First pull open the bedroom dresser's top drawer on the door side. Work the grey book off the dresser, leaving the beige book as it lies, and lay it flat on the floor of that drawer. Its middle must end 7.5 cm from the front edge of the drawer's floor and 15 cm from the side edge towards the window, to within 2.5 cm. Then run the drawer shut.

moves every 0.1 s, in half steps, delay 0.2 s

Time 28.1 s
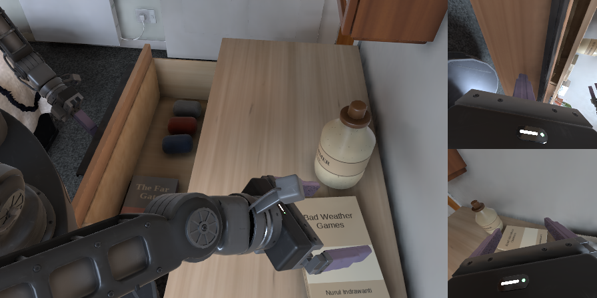C548 R541619330576553538544500410110e422558259 L412692439569557455548418469000e333574472

L559498496
L571498495
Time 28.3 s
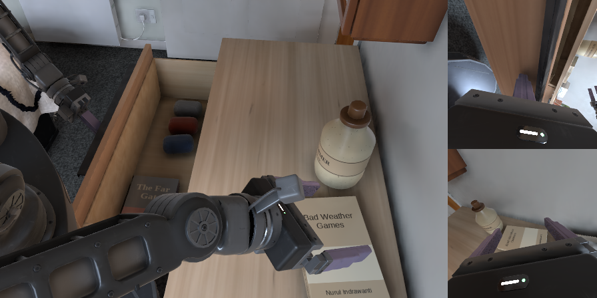C548 R540619330576553538544500410110e422558259 L418692438569558456549418469000e336576473

L579498494
L587498492
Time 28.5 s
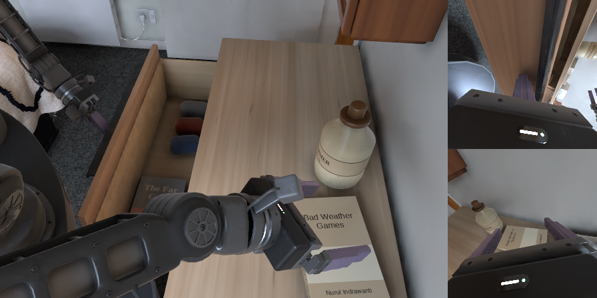C548 R540619330576553538544500410110e422558259 L426692437568558455549418469000e339578475

L591498493
L593498493
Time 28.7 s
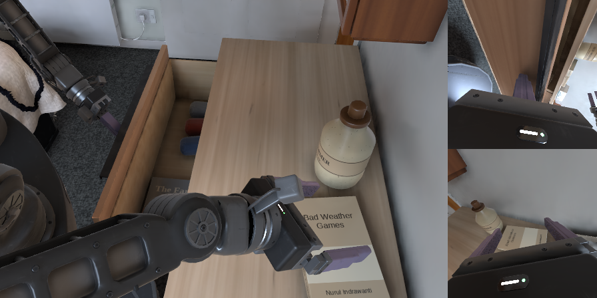C548 R540619330576553538544500410110e422558259 L435692436568558456549418469000e344581476

L593500493
L593500493
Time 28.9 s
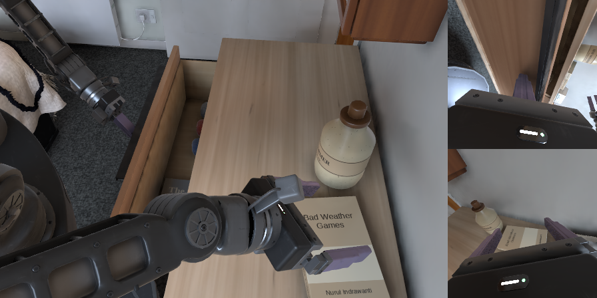C548 R541619330576553538544500410110e422558259 L445692435568558455549418469000e351584478

L591500493
L589500492
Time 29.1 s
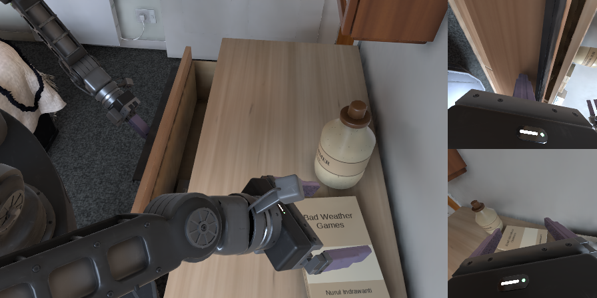C548 R541619330576553538544500410110e422558259 L455692434568558455549418469000e358586478

L585500492
L577500493
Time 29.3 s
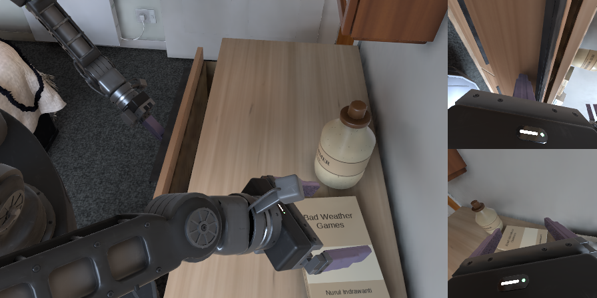C548 R541619330576553538544500410110e422558259 L462692433569558455549418469000e362587478

L567500494
L555500497
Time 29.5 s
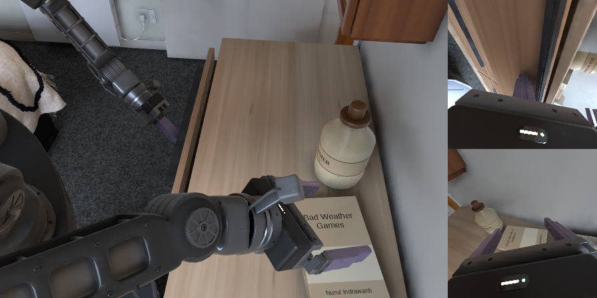C548 R541619330576553538544500410110e422558259 L472692432569557455549418469000e369589477

L542500498
L530500499
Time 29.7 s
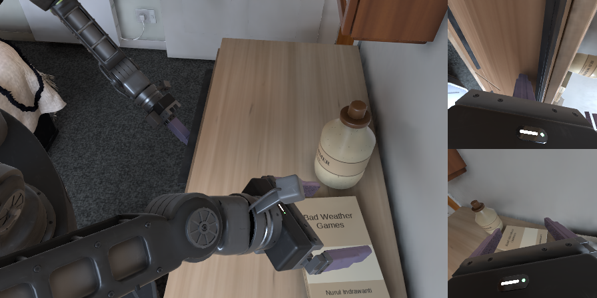C548 R541619330576553538544500410110e422558259 L479692432569557455548418469000e376589476

L520500500
L512500501
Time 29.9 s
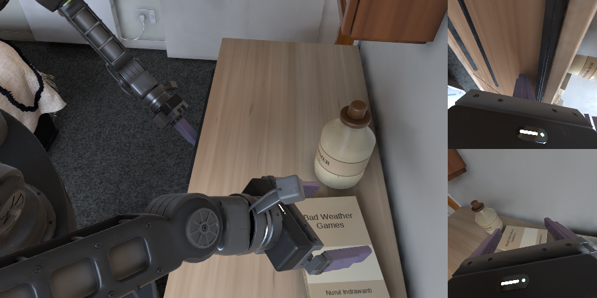C548 R541619330576553538544500410110e422558259 L483692431569557455548418469000e381590474

L506500501
L504500500
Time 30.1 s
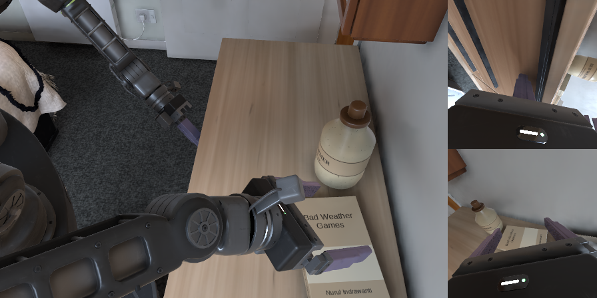C548 R541619330576553538544500410110e422558259 L485692431569557455548418469000e383590473

L506500501
hold
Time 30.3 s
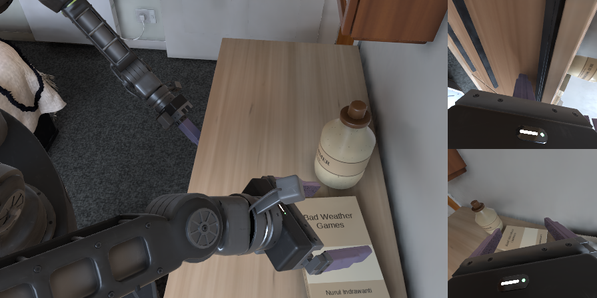C548 R541619330576553538544500410110e422558259 L485692431569557455549418469000e383590473

L504500500
L504500500
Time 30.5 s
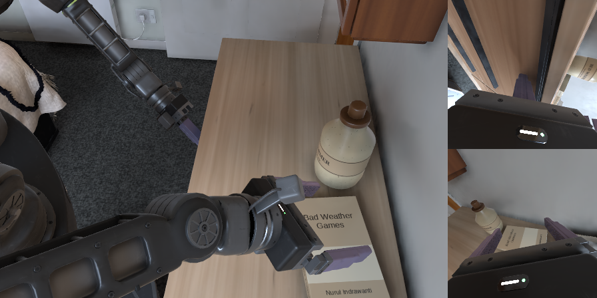C548 R541619330576553538544500410110e422558259 L486692431569557455548418469000e383590473

L506500501
hold
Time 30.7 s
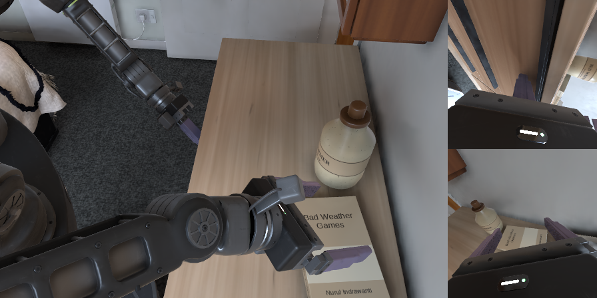C548 R541619330576553538544500410110e422558259 L486692431569557455548418469000e383590473

L504500500
L506500501
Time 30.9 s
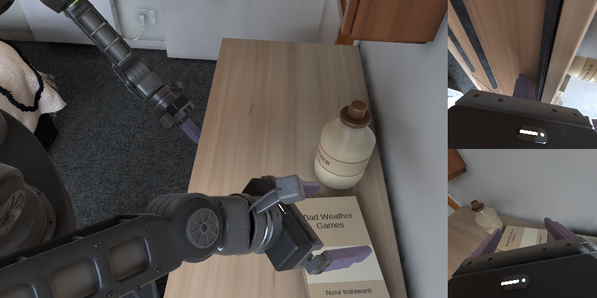C548 R541619330576553538544500410110e422558259 L486692431569558455549418469000e384590473

hold
L508500501
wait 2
L500500502
L490500503
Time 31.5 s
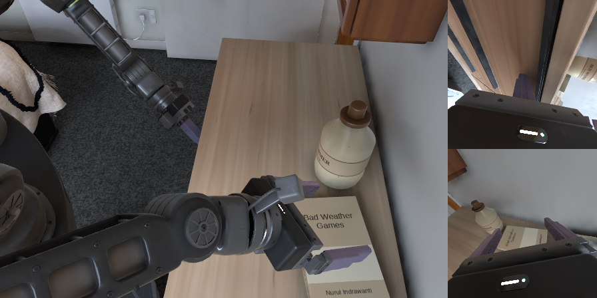C548 R541619330576553538544500410110e422558259 L486692431568558455549418469000e384590473

L472500503
L451498503500500498540e452504518
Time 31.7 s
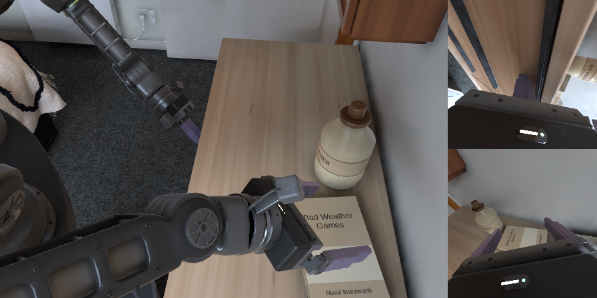C548 R541619330576553538544500410110e422558259 L486692431569558455548418469000e383590473

R496496500 L437492506500500498540e440496518
L427488507500500500540e434486516
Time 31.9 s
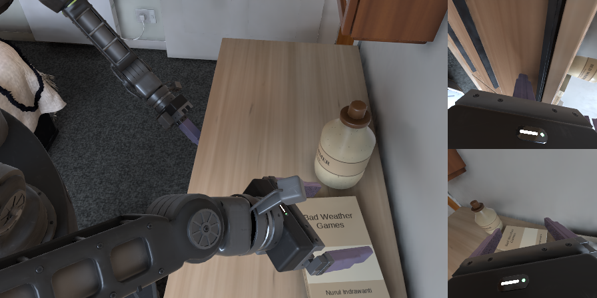C548 R541619330576553538544500410110e422558259 L483692431569557456548418469000e378590475

L423480507500500500540
L421474506500502500540
